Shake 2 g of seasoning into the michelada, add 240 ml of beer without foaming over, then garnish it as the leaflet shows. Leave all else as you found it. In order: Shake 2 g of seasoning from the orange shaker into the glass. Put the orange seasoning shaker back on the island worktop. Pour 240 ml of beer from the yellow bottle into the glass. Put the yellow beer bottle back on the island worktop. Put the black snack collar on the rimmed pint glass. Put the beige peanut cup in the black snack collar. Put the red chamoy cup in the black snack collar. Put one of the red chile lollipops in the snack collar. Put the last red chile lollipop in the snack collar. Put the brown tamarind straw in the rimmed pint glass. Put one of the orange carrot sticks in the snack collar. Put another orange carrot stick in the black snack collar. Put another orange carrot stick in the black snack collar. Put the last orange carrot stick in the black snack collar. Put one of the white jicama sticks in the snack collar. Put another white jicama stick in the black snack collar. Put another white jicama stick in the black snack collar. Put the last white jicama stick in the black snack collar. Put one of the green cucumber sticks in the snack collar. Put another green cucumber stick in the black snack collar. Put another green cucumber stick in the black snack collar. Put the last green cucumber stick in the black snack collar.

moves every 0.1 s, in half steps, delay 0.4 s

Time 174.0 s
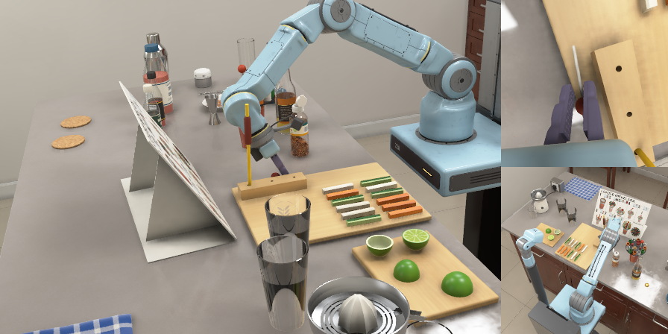C526 R510672593547587489513481403008e543585637

hold
R493480504
R486458507502504504500
R481444519510514515500
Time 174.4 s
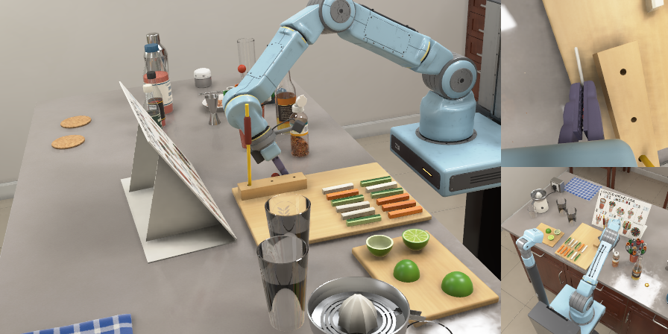C526 R510672594547587489513481403002e543585637

R480442531519524528500
R479444542523528536500
R480448549524530537500
R480450553524530537500
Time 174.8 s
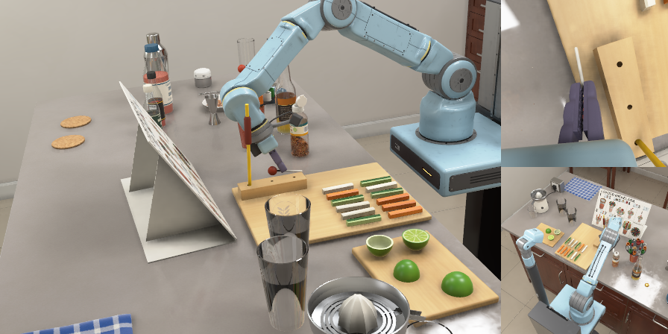C526 R506664597540591490506487401002e546581638

R481450555524532537500
R481450555525532536500
R481452555525530536500
R483450554526530538500
